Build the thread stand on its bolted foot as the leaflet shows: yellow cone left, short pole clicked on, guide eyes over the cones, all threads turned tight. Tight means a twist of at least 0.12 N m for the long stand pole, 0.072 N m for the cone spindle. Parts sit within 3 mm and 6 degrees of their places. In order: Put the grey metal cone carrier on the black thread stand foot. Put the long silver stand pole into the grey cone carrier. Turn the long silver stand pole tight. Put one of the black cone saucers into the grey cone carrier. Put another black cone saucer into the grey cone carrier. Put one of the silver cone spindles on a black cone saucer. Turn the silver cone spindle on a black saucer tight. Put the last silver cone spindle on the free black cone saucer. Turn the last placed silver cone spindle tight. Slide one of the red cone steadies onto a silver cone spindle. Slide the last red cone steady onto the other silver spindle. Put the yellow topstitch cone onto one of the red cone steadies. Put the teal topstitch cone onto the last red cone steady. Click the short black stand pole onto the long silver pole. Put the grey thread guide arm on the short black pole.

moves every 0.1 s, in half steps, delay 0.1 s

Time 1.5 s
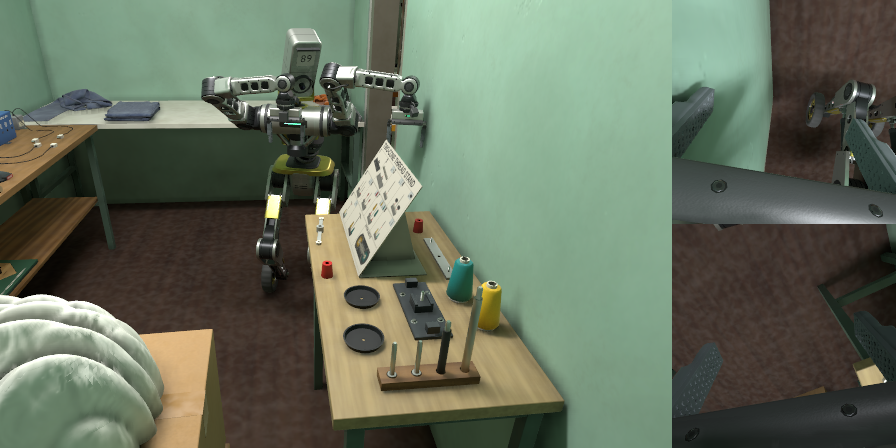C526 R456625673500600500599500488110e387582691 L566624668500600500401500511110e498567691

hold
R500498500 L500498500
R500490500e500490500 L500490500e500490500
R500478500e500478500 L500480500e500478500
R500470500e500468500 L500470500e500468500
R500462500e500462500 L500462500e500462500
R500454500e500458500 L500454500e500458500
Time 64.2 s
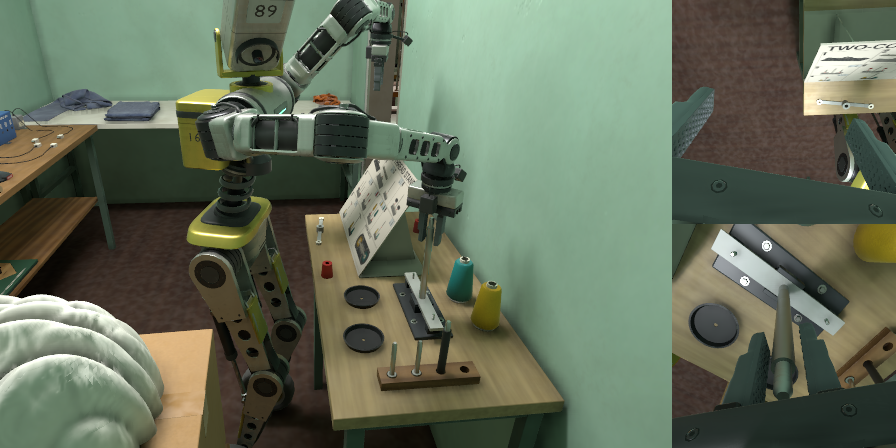C526 R556624481500600500588500453027e504552434 L535566638500600500485500401110e510510570

R500500500500394500500e500502500
R500500500500396500500
R500500500500396500500
R500502500500394500500
R500500500500394500500
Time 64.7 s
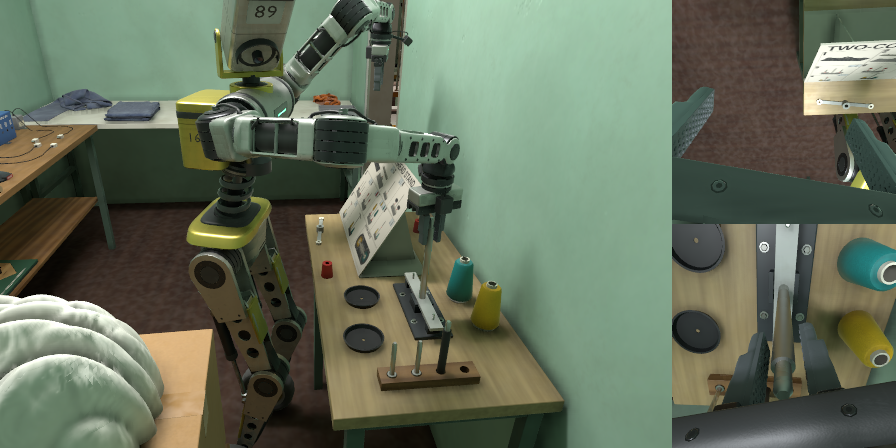C526 R556624481500600500587500548027e504554434 L535566638500600500485500401110e510510570

R500500500500396500500e500500500
R500500500500396500500
R500500500500402500500
R500500500500438500500
R500500500500478500500
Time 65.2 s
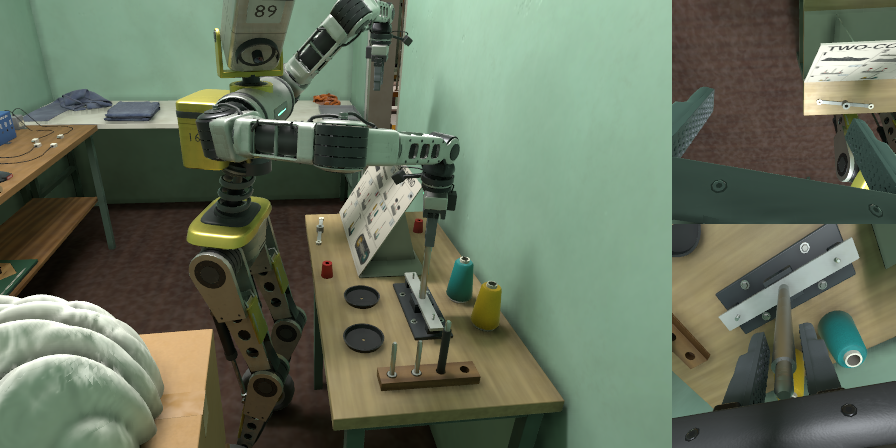C526 R556624481500600500509500600027e504555433 L535566638500600500485500401110e510510570

hold
R500500500500500500474
hold
hold
hold
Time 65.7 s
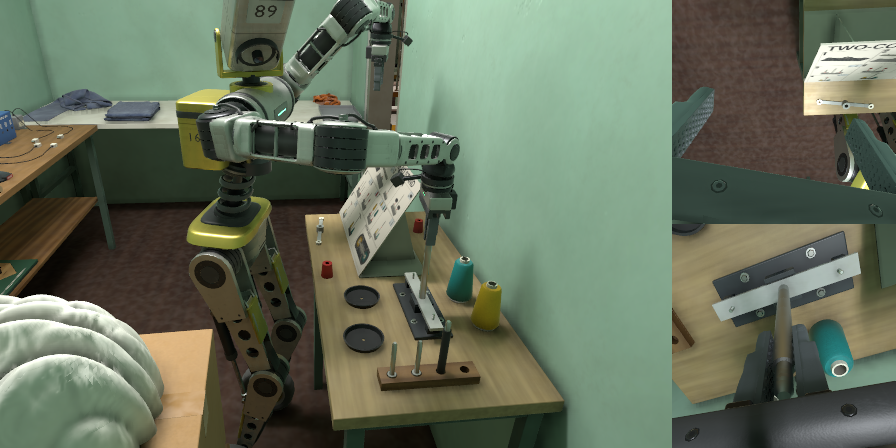C526 R556624481500600500499500600016e504555433 L535566638500600500485500401110e510510570

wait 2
R500500500500544500500
R500500500500590500500
R500500500500604500500
R500500500500604500500e499488502
R500500500500606500500
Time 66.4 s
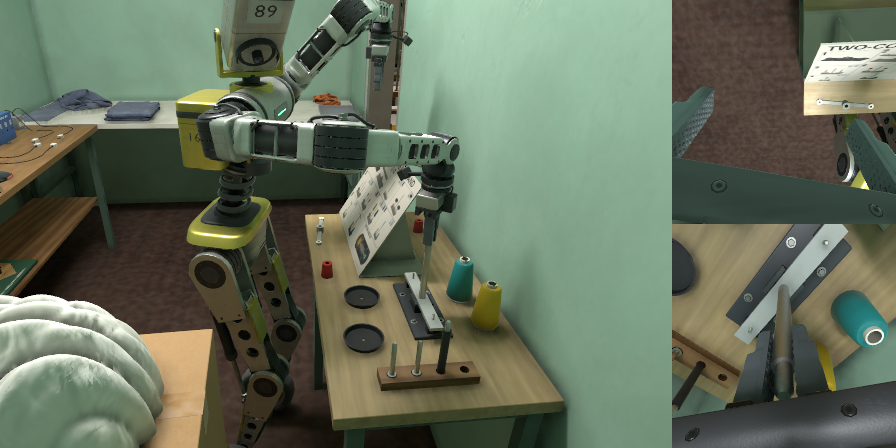C526 R556624481500600500558500582016e504555433 L535566638500600500485500401110e510510570

R500500500500606500500
R500500500500604500500
R500500500500604500500
R500500500500606500500e502488505
R500500500500606500500
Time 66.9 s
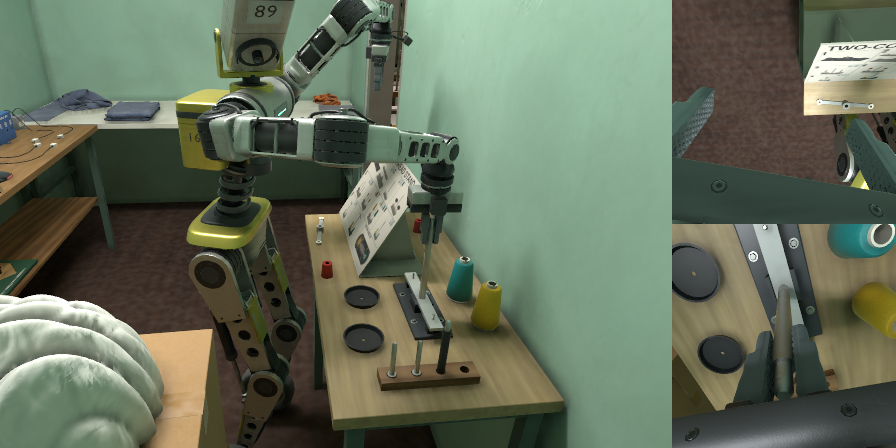C526 R556624481500600500600500496016e504553434 L535566638500600500485500401110e510510570

R500498500500606500500
R500498500500606500500
R502498501500604500500
R502498501500604500500e500488504
R502498501500606500500
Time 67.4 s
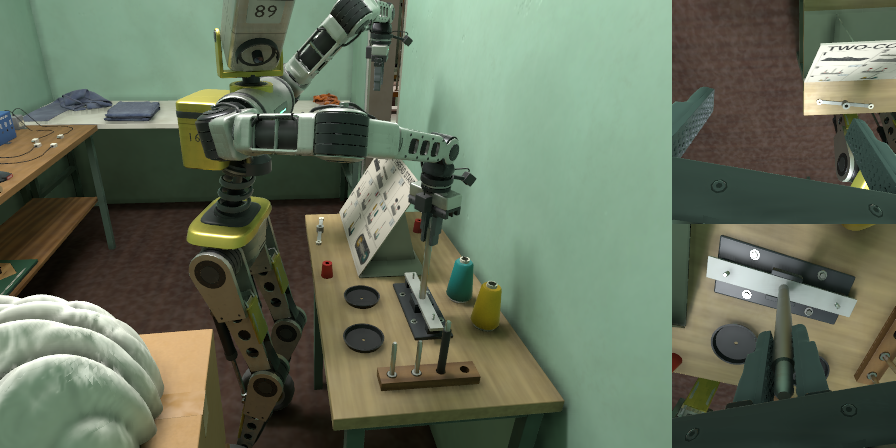C526 R556624481500600500551500414016e504551435 L535566638500600500485500401110e510510570

R500498500500606500500
R500498500500606500500
R503498499500606500500e501486507
R503498499500604500500
R501498498500606500500
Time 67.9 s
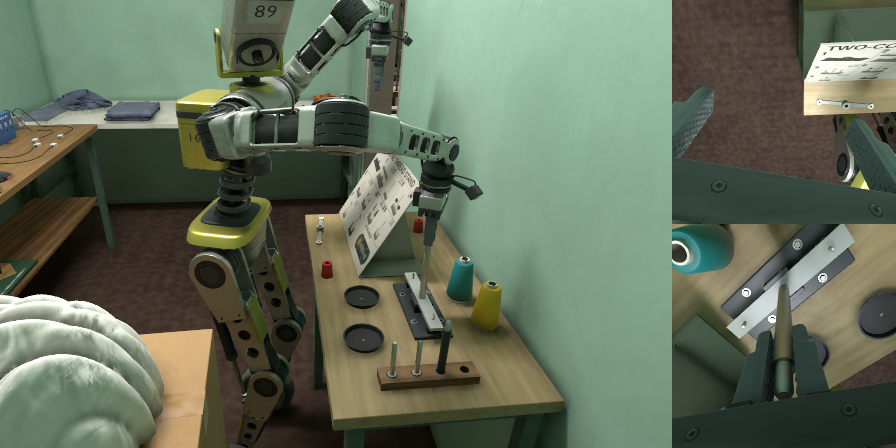C526 R556625481500600500455500411016e504548436 L535566638500600500485500401110e510510570

R500498500500606500500
R499498502500606500500
R499498502500606500500e500482509
R499498502500606500500
R500498500500608500500
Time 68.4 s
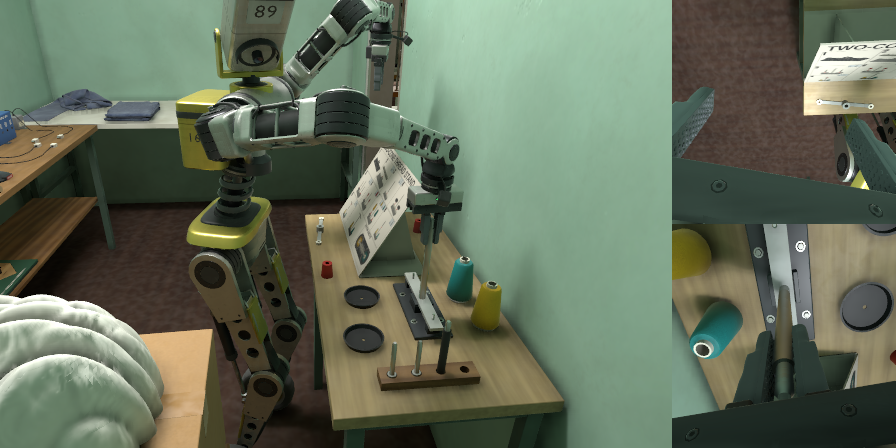C526 R556624481500600500401500488016e504545437 L535566638500600500485500401110e510510570

R500498500500600500500
R502500501500562500500
R502500501500522500500
hold
hold
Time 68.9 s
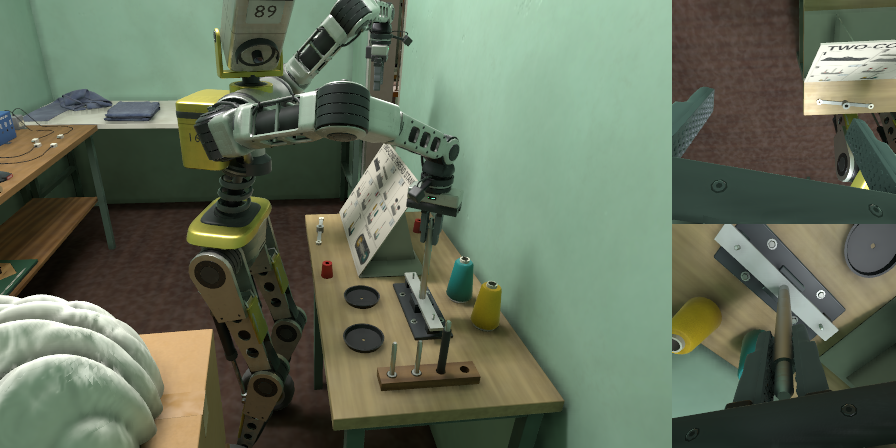C526 R556624481500600500410500544016e504542439 L535566638500600500485500401110e510510570

R500500500500502500521
hold
R500500500500500500500
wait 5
R498500499
hold
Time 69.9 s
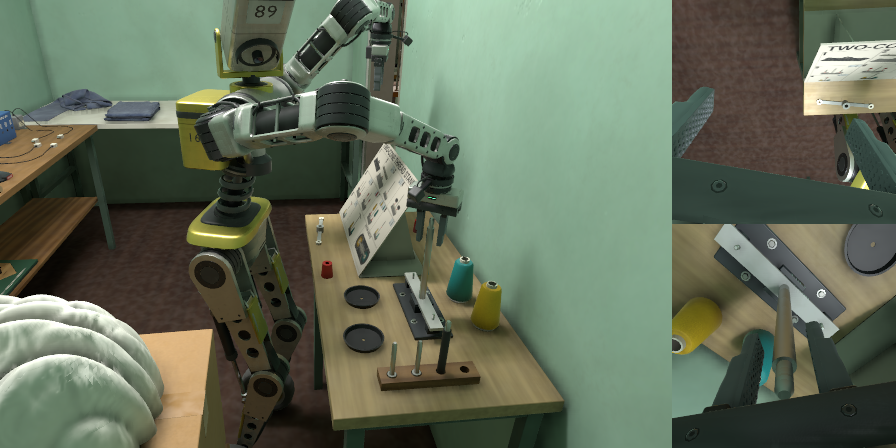C526 R556624481500600500411500545037e504542439 L535566638500600500485500401110e510510570

hold
hold
R500488500
R500470500
R500448500
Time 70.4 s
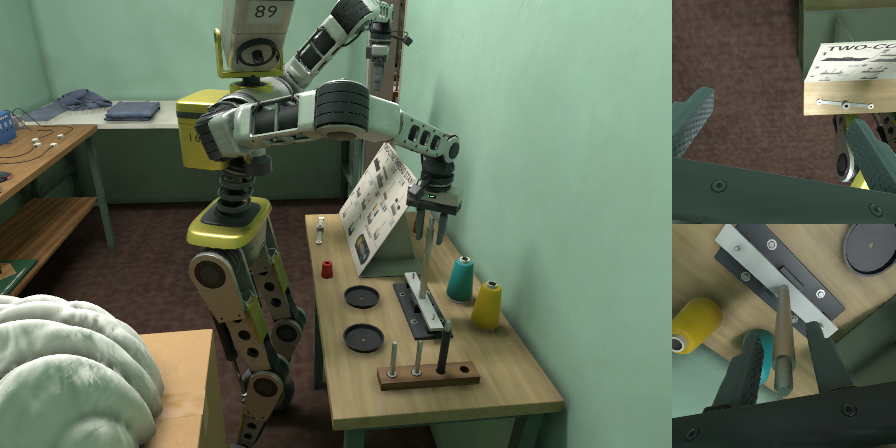C526 R556622481500600500411500545037e504542439 L536566638500600500485500401110e510510570

R500434500
R499436497
R497450492
R485480474500496500500
R472508453500492500540
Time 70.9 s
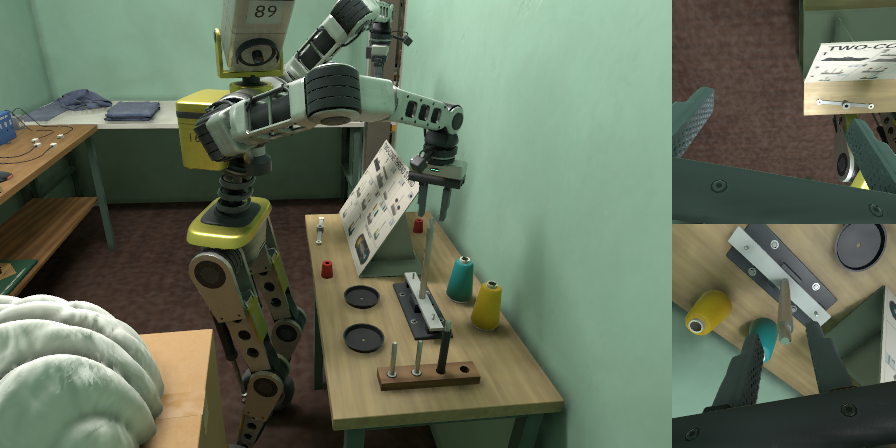C526 R555608480500600500410500544037e500535437 L535566638500600500485500401110e510510570

R461536439500486500540e464510452
R453556438499482502540e459518448
R450570444500480500533
R450578450500480500500e465548450
R448582458500480500500e465566450
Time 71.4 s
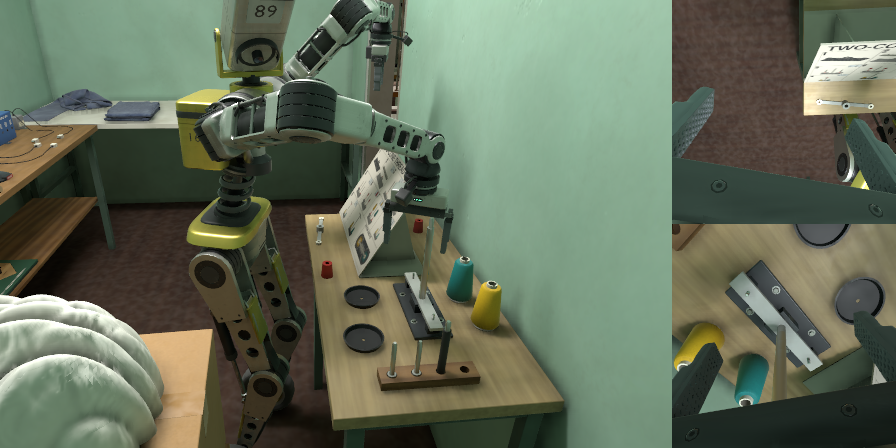C526 R544621464500600500405500530110e491539424 L535566638500600500485500401110e510510570

R450584465500480500500e466566457
R451586472500482500500e470560468
R451588477500482500500e475556476
R452590479500480500500e477556482
R453590482500480500500e479556484
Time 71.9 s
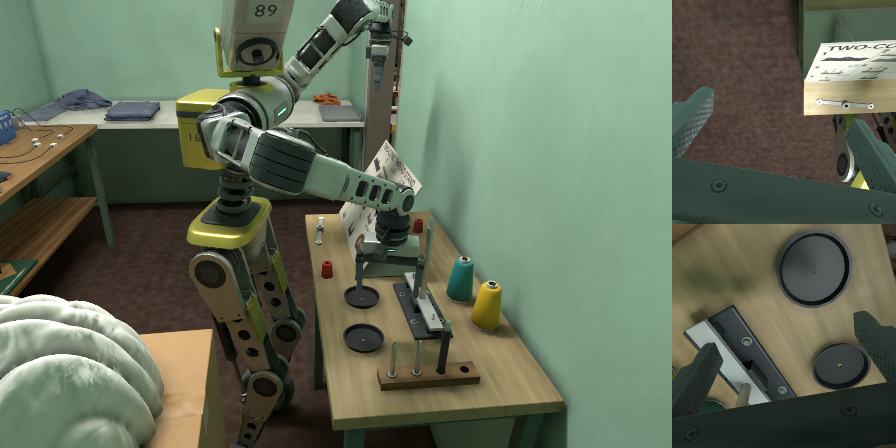C526 R530645456500600500401500512110e482556414 L535566638500600500485500401110e510510570

R456586485500482500500e482548490
R462576488500484500500e482546492
R474556491500488500500e485534494
R483534493e496520500
R493516497
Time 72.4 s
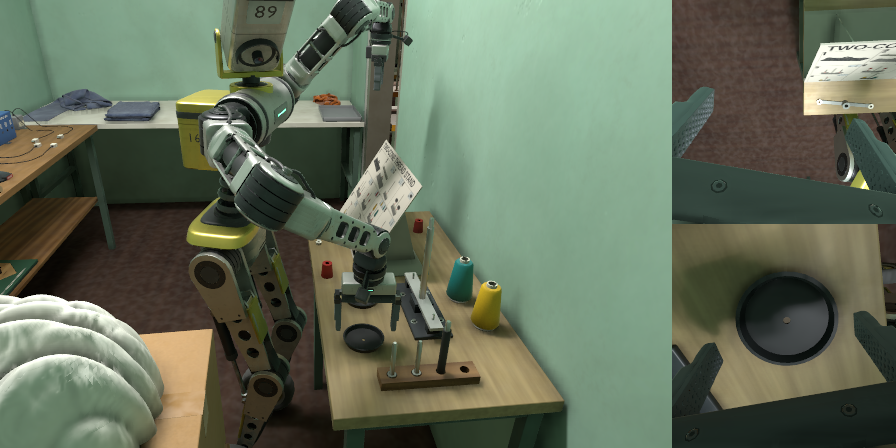C526 R520665452500600500400500497110e477569411 L535566638500600500485500401110e510510570

R498504499
hold
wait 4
R502498501
hold
hold
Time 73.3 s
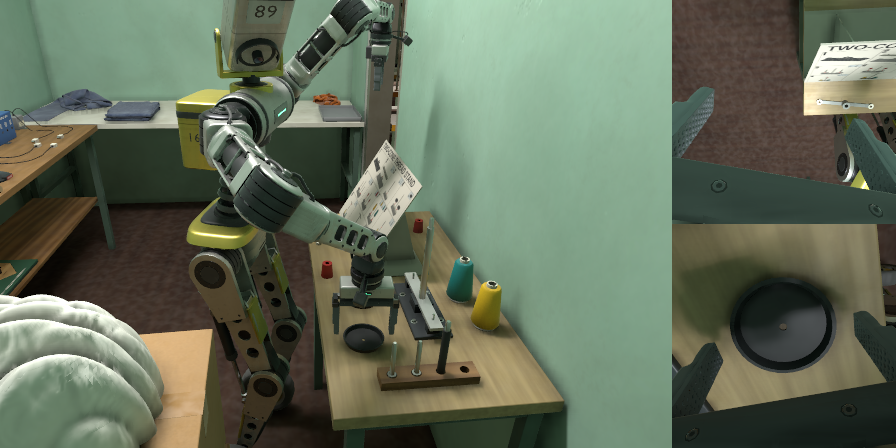C526 R520666452500600500400500498110e477570411 L535566638500600500485500401110e510510570

hold
R500512500
R500524500
R498530499
R498526499
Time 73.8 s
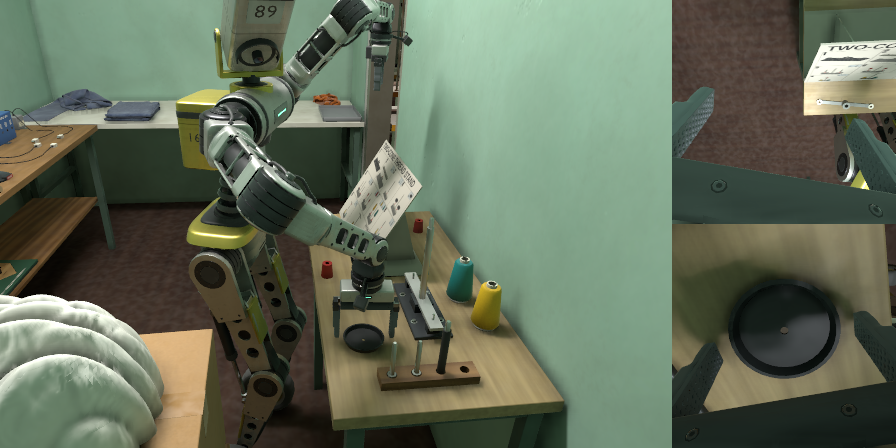C526 R520669452500600500400500498110e478571411 L535566638500600500485500401110e510510570

R500514500
hold
R500500500
hold
R500500500500500500476
hold
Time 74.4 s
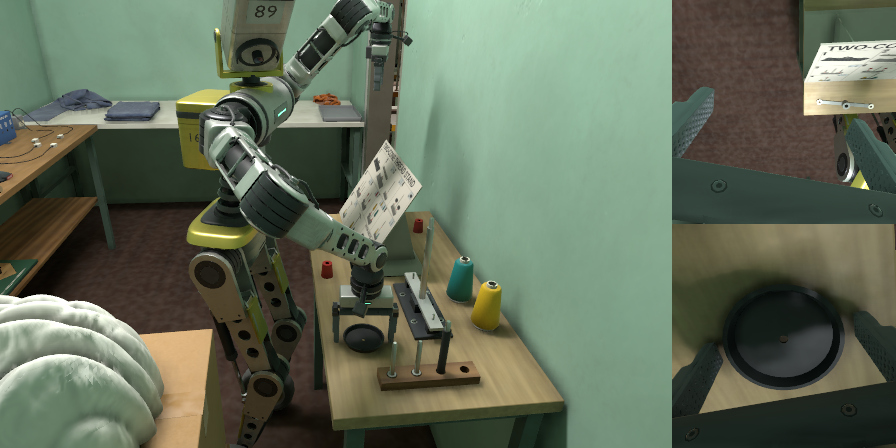C526 R520672452500600500400500498108e479573412 L535566638500600500485500401110e510510570

hold
hold
R500498500
R500486500
R501468503500498500500
R507444520499492502500
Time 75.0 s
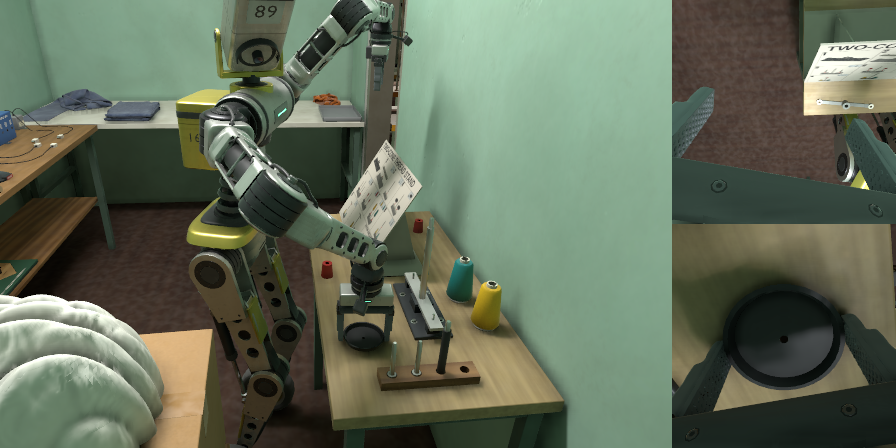C526 R520669452500600500400500498091e478572412 L536566638500600500485500401110e510510570

R511426540499484502500
R519418556500474500500e526466511
R523420569500466500500e540464519
R528426575500462500500e550468530
R534430578500462500500e556468537
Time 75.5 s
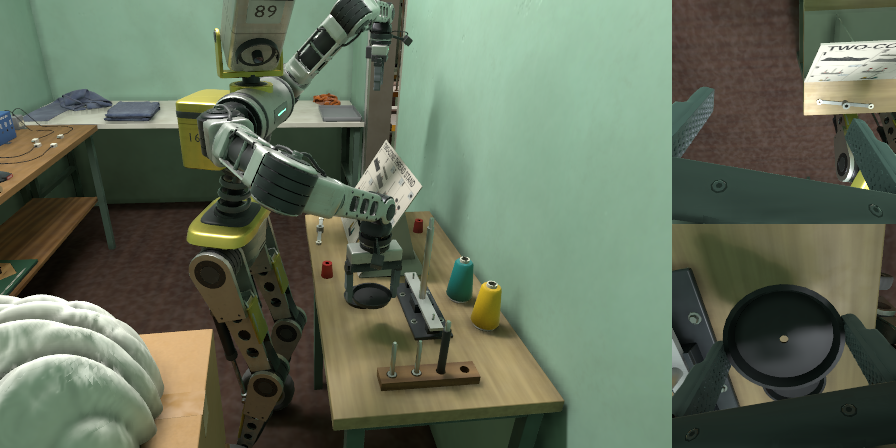C526 R524649466500600500403500475091e482564414 L535566638500600500485500401110e510510570

R540434578500462500500
R545438578500462500500
R551444579500462500500
R558452577502462501500
R562474573502464501500
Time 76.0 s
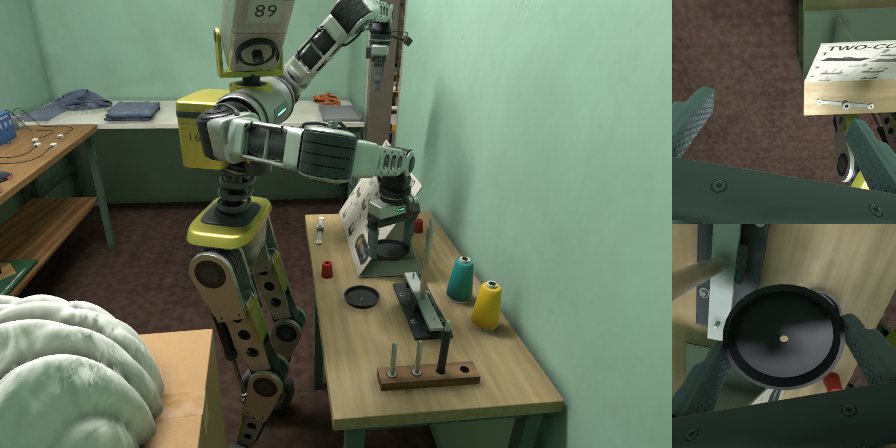C526 R537632487500600500419500442091e499557427 L535566638500600500485500401110e510510570

R564500565500466500500
R559538550500468500500
R548572534501470498500
R531592518501482498500
R518592508e513546530
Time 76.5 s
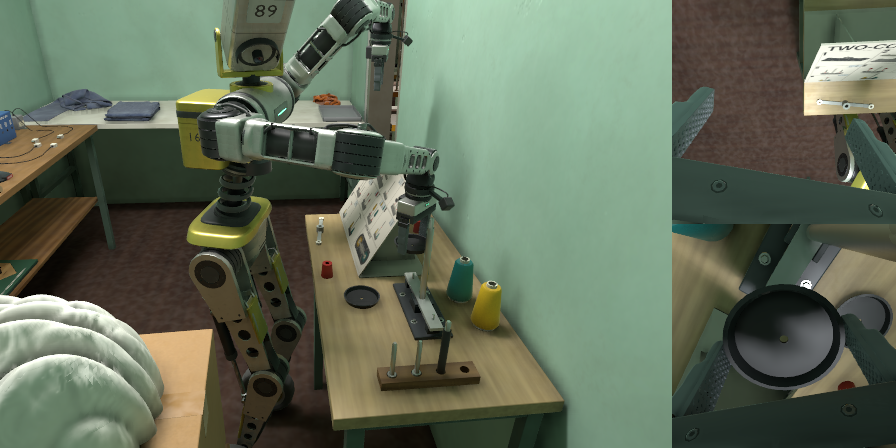C526 R552640502499600500440499420091e511562445 L536566638500600500485500401110e510510570

R509572504
R504546502
R501522498
hold
hold
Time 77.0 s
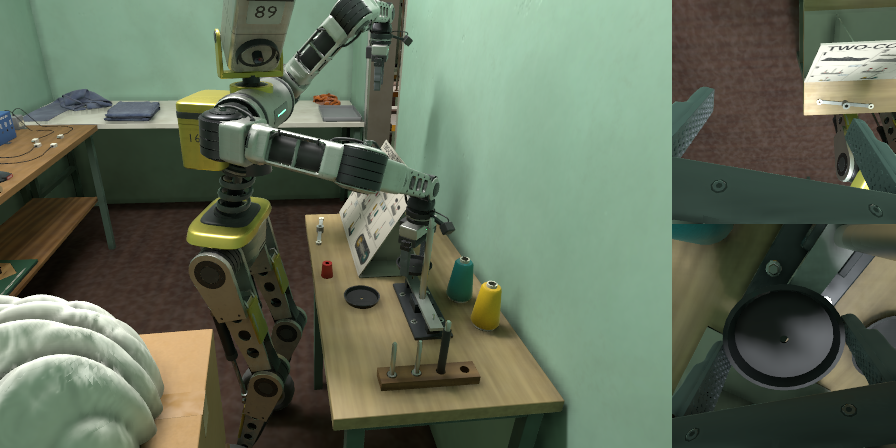C526 R554654502500600500440500420091e514570450 L535566638500600500485500401110e510510570

hold
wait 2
R500510500
R501520498
R501526498
R500526500
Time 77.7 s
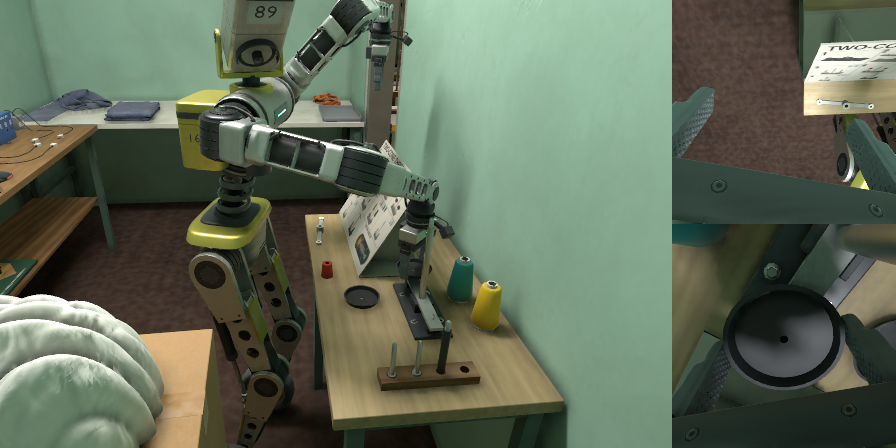C526 R554657502499600500440500420091e513572450 L535566638500600500485500401110e510510570

R500526500
R500524500
R500516500
hold
R500502500
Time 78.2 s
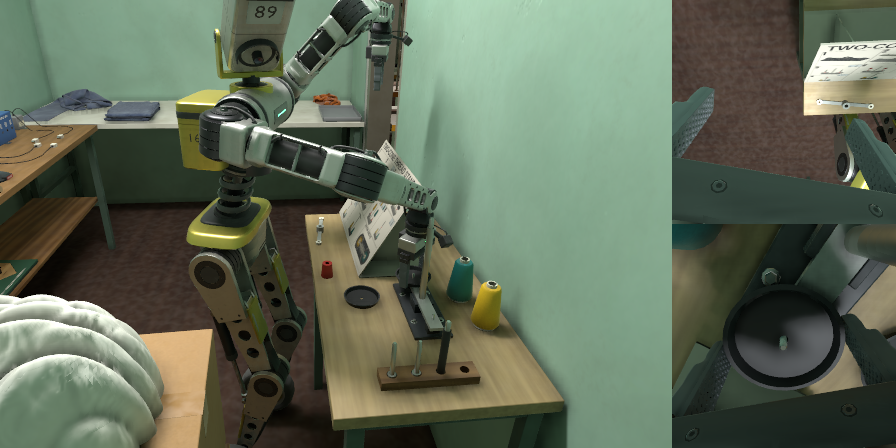C526 R554662502500600500440500420091e514575451 L535566638500600500485500401110e510510570

hold
R500502500500500500515
hold
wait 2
R500498500
R500486500
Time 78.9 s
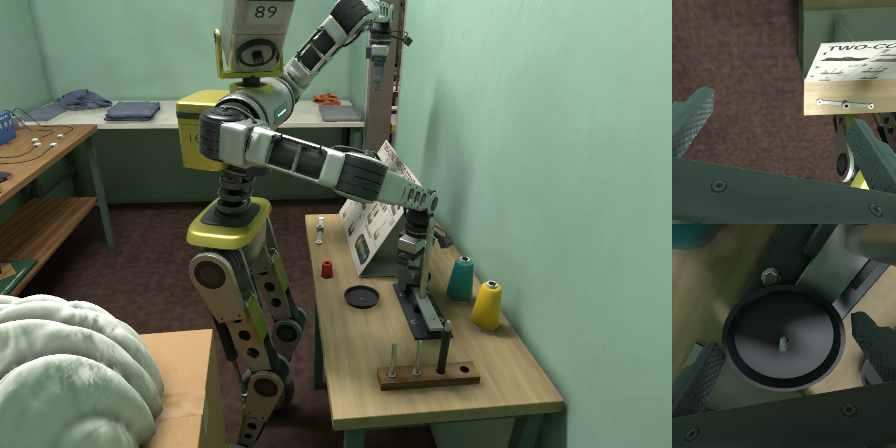C526 R554663502500600500440500420106e513575451 L535566638500600500485500401110e510510570

R500468500
R501440498
R499416497500500500504
R494404489
R488402482
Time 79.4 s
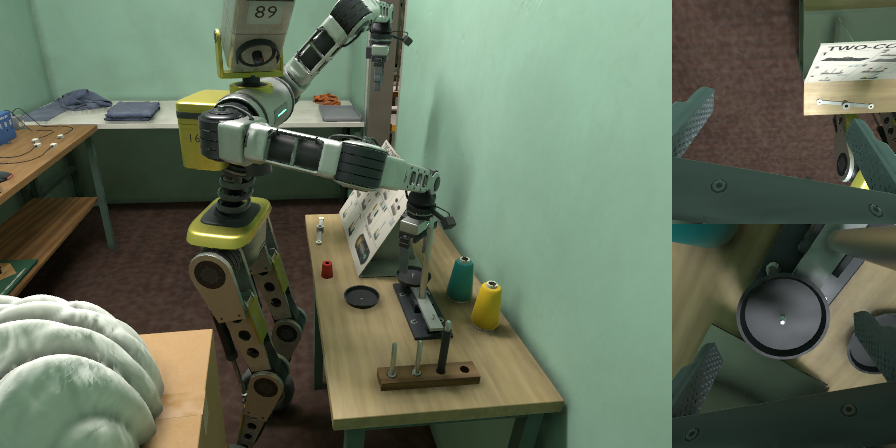C526 R553647502500600500440500420110e513568448 L536566638500600500485500401110e510510570

R479420469
R467446460
R449488456e465480446
R435522459
R426550470
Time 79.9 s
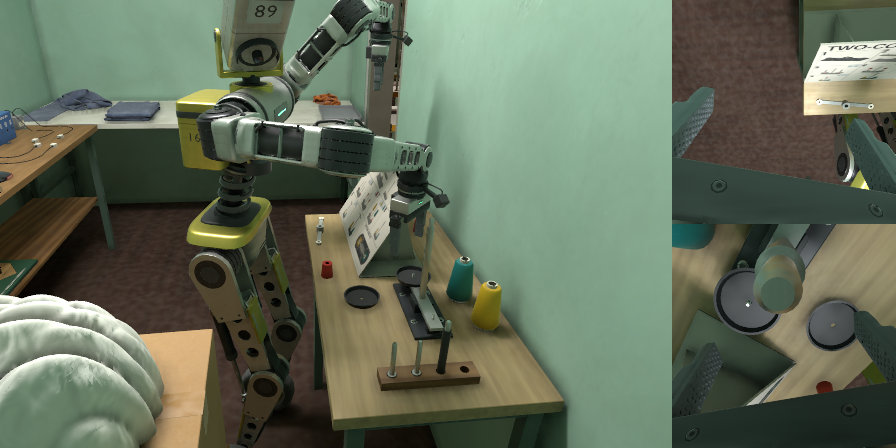C526 R544634492500600500440500420110e506558436 L535566638500600500485500401110e510510570

R424568485
R426578499
R433582508
R447584512
R460582511e509542515
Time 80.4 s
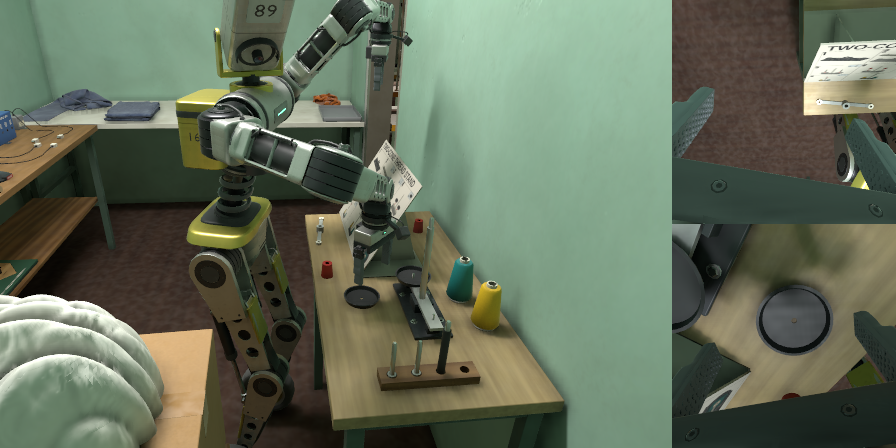C526 R525654490500600500440500420110e501566429 L535566638500600500485500401110e510510570

R478564506
R492540503
R499518502
hold
hold
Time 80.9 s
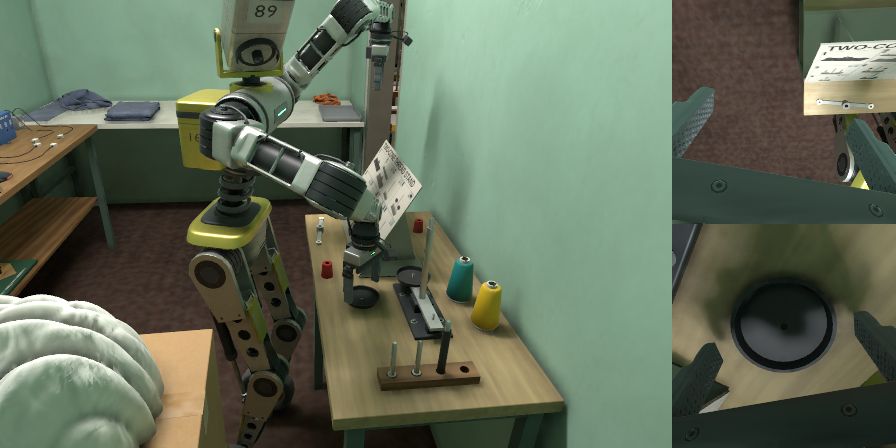C526 R521666491500600500440500420110e502574432 L535566638500600500485500401110e510510570

R501512498
R501524498
R500528500
R500524500
R500514500
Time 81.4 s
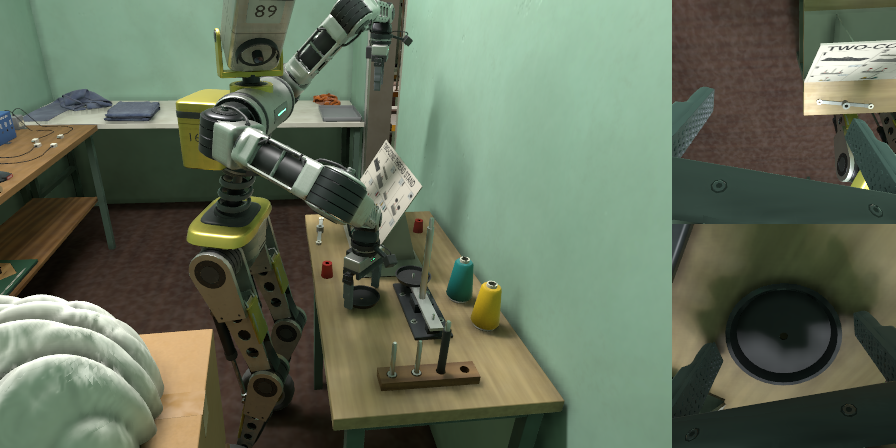C526 R521671491500600500440500420110e503577433 L536566638500600500485500401110e510510570

R500504500
hold
hold
R500500500500500500476
hold
hold
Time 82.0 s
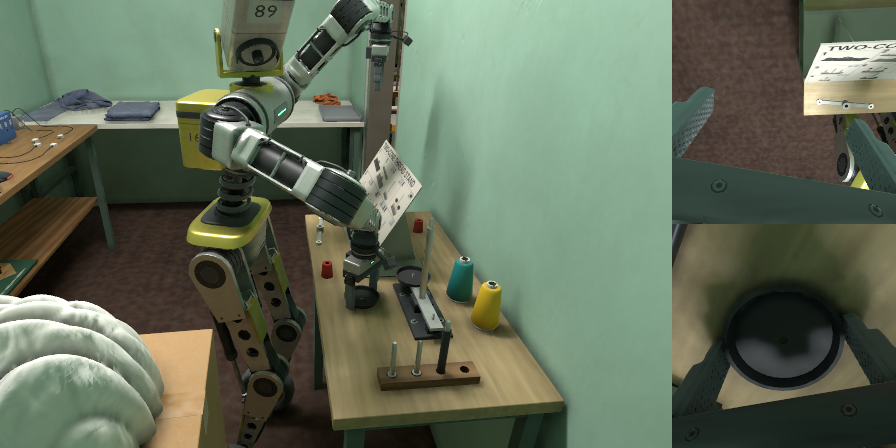C526 R521672491500600500440500420088e503578433 L535566638500600500485500401110e510510570

hold
R500498500
R501488498
R502476494
R512468477
R522462455
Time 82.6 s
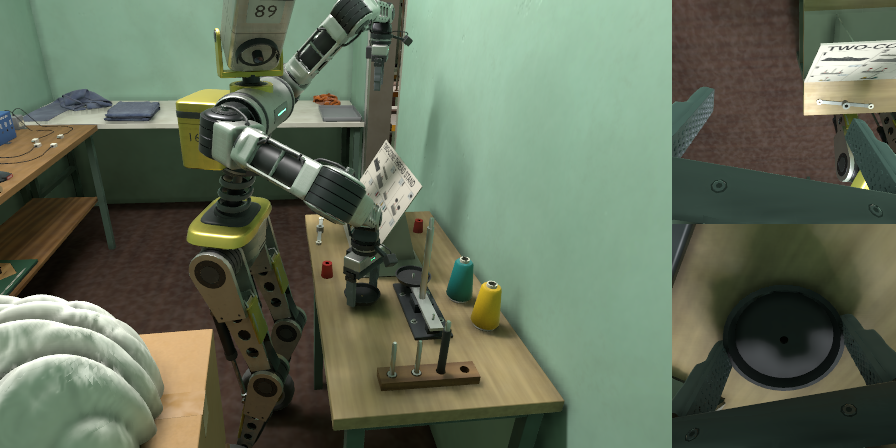C526 R521668490500600500440500420088e502576432 L535566638500600500485500401110e510510570

R533458434e470456459
R546456420
R556458415
R564462419
R573468427
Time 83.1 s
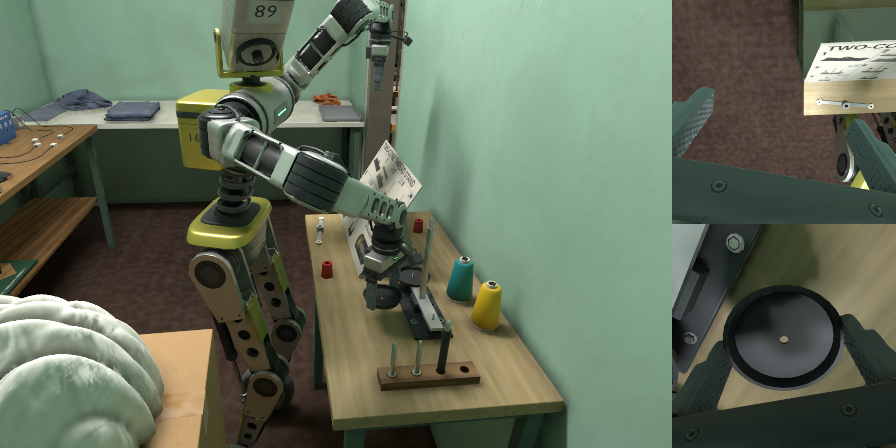C526 R533657470500600500440500420088e494567422 L535566638500600500485500401110e510510570

R583472440
R589484465
R588498488
R565508500
R540512504
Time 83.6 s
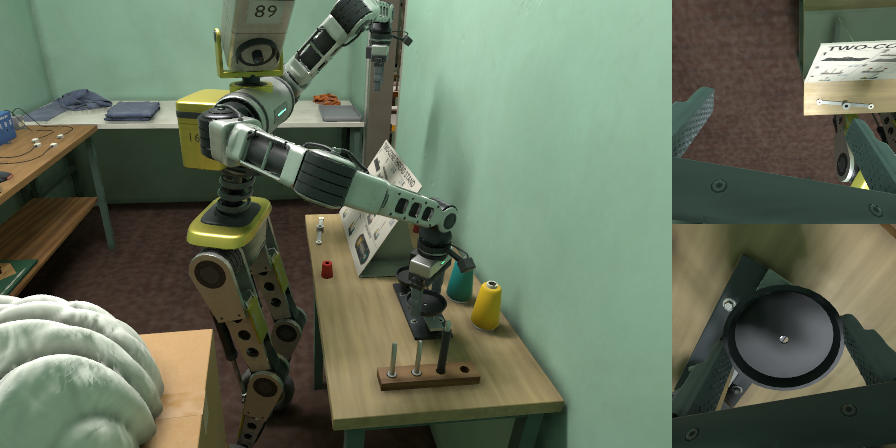C526 R555653460499600500440500420088e498567426 L536566638500600500485500401110e510510570

R518508503
hold
hold
hold
R500512500
R502522501
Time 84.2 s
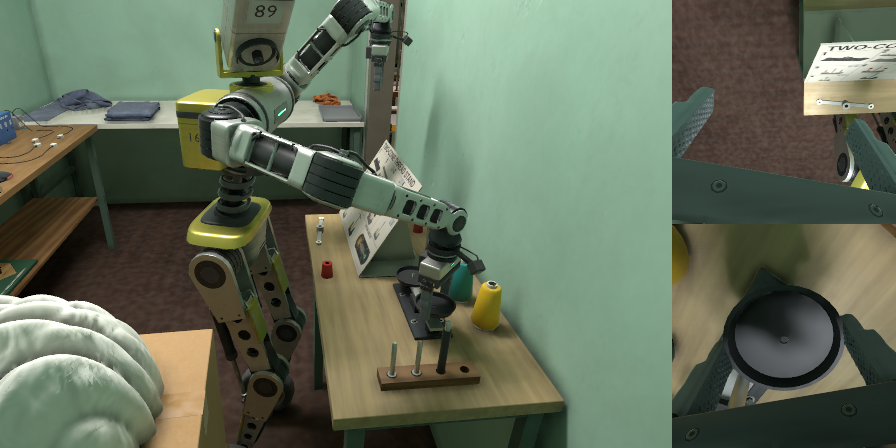C526 R559654460500600500440500420088e501568429 L535566638500600500485500401110e510510570

R499528502
R499526502
R500526500
R500526500
R500516500
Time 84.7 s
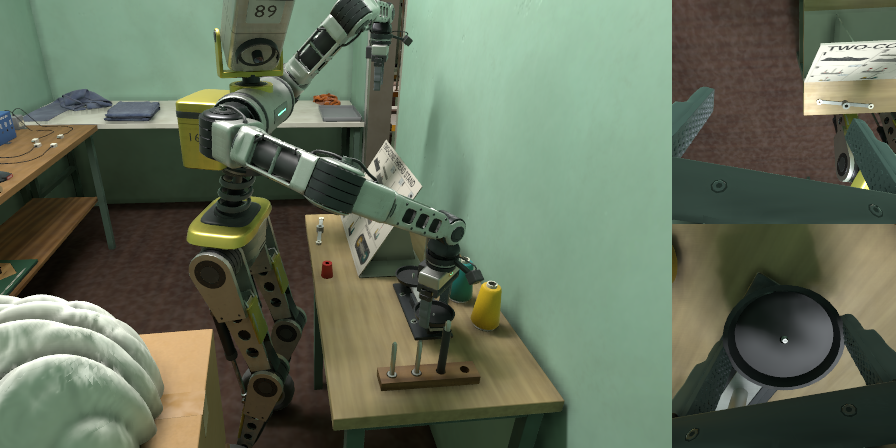C526 R559661460500600500440500420088e502572431 L535566638500600500485500401110e510510570

hold
hold
R500502500500500500518
hold
hold
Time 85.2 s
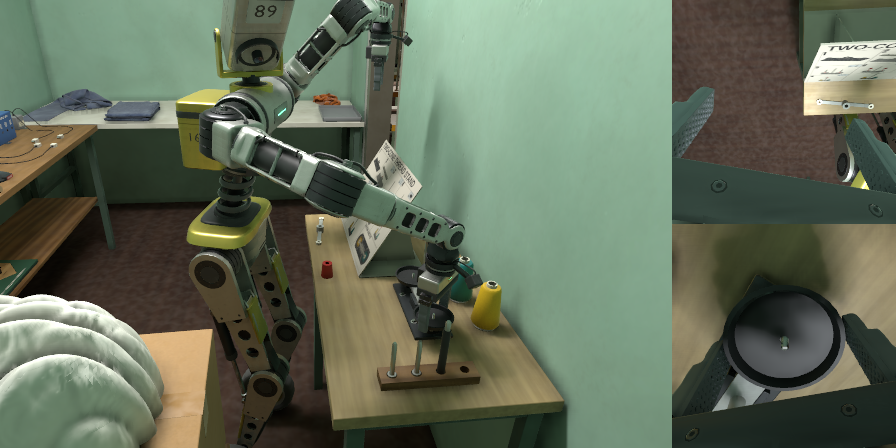C526 R559662460500600500440500420106e502573432 L535566638500600500485500401110e510510570

R500500500
R500492500e504486502
R500478500e498484495
R497456497500494500500e491476485
R490436487500482500500e482462475
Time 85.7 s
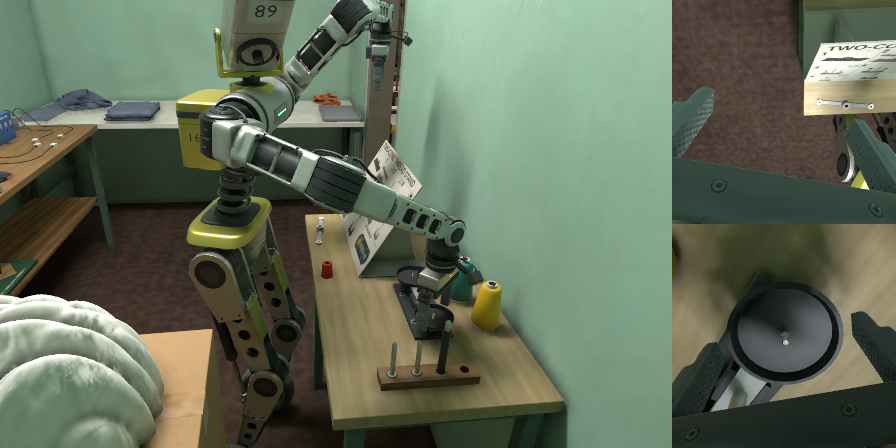C526 R559659460500600500441500419107e502571431 L536566638500600500485500401110e510510570

R479426469500472500460
R459434448500466500460
R448448429502464501460
R443460421501464503466
R442470416499464502500
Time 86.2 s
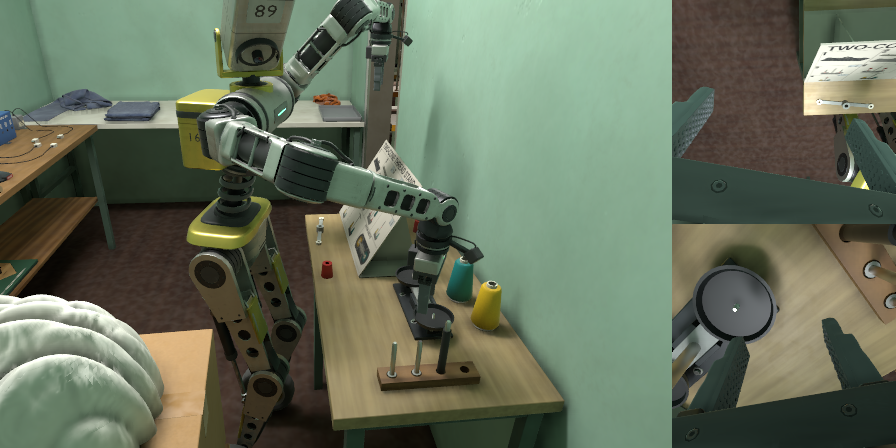C526 R549642447500600500466500406046e491562419 L535566638500600500485500401110e510510570

R443480414500462500500
R445498415500464500500
R449516421500466500500
R461528439499472502500
R475528463499480502500
